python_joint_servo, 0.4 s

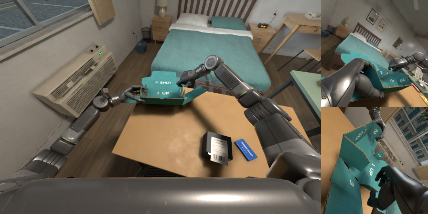R joints 61 31 -54 68 87 -69 -63, 582 -159 907, 17 -1 -99, 13 99 1, 17, tips 17 25 106, 17 69 107, 6 43 75, -10 40 66, -21 39 60. L joints 20 38 -30 95 110 -33 7, 487 98 942, -7 -96 -26, -99 10 -9, 62, tips 15 -7 126, 21 -90 127, 5 -77 124, -12 -94 121, -28 -91 109. Torso joints 329. Base. Head 0 54. Camera 74 0 1410, 57 0 -82, 0 -100 0
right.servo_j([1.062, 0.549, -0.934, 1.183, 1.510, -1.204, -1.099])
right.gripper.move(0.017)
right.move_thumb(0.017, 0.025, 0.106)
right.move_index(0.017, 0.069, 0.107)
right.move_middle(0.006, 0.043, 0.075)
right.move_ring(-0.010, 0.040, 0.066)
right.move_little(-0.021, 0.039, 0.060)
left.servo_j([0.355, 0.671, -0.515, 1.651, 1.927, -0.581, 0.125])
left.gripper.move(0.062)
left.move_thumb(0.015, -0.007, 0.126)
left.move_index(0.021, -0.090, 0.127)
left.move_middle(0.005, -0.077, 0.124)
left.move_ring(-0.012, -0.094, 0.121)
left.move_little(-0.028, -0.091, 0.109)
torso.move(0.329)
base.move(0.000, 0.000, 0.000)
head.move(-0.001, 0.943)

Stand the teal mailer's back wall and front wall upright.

right.move_thumb(0.018, 0.025, 0.106)
right.move_index(0.017, 0.068, 0.107)
right.move_ring(-0.010, 0.041, 0.066)
left.servo_j([0.354, 0.671, -0.515, 1.653, 1.924, -0.578, 0.128])
left.gripper.move(0.042)
left.move_thumb(0.018, -0.047, 0.119)
left.move_index(0.020, -0.069, 0.127)
left.move_middle(0.005, -0.069, 0.123)
left.move_ring(-0.012, -0.083, 0.121)
left.move_little(-0.028, -0.083, 0.110)
